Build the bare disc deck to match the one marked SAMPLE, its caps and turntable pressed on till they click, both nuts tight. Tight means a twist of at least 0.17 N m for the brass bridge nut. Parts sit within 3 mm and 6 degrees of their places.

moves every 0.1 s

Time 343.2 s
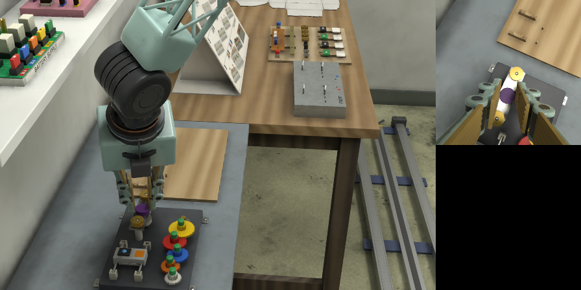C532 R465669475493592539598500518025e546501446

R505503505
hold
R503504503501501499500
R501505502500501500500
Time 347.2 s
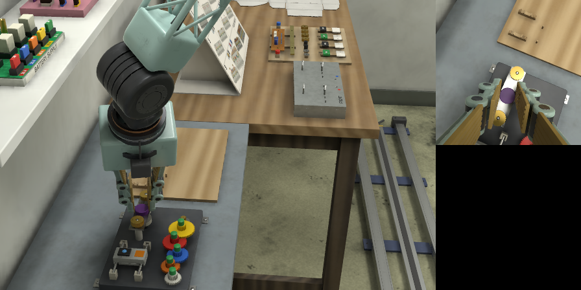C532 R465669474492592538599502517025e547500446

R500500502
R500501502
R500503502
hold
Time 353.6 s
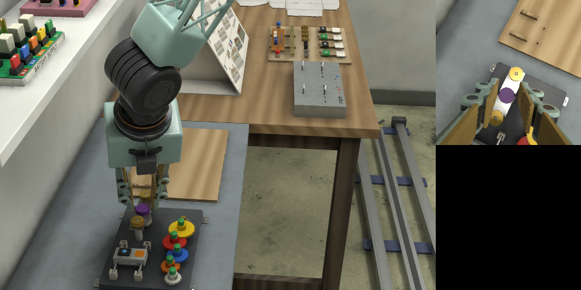C532 R465668475490592537598503520034e549499447

R507484498498500498540
R512477491494500497540
R518469483490500497540
R525462476485500496540
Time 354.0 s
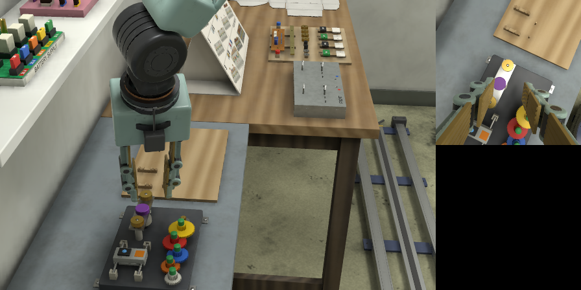C532 R472657470492596528598502520056e557492449

R529457471482500494540
R530456471481501493527
R526463474482501493500
R517478482487500495500
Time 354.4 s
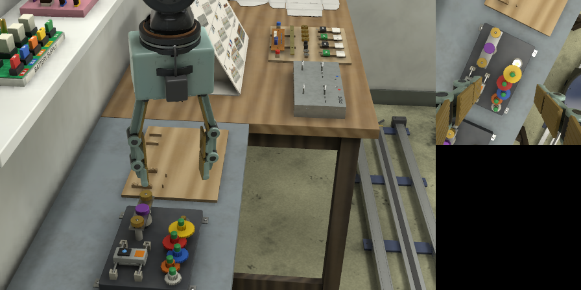C532 R483640459498600505598501519090e575482453

R507495491492500496500
R503504497
R501505500
R500503500
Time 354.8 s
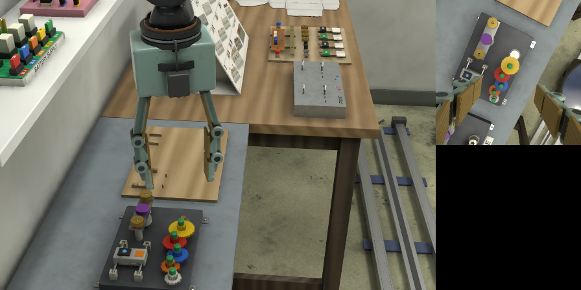C532 R484641457501600501598499519090e575481454

hold
hold
hold
hold
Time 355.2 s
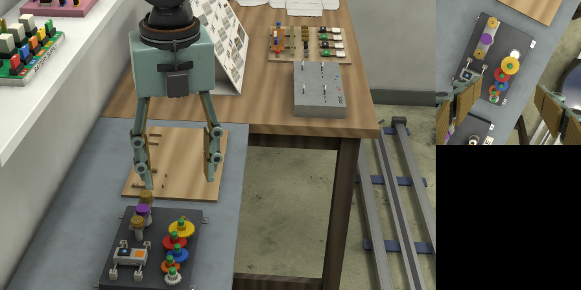C532 R484641457501600500598499519090e575482454

hold
hold
hold
hold
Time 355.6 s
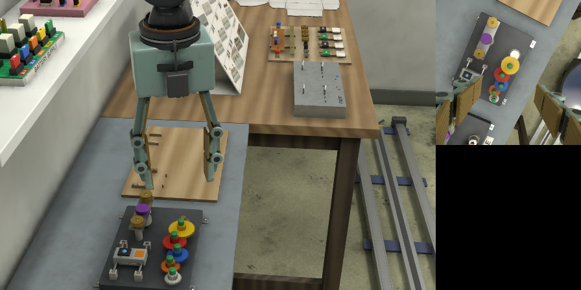C532 R484641457501600500598499519090e574482454

done
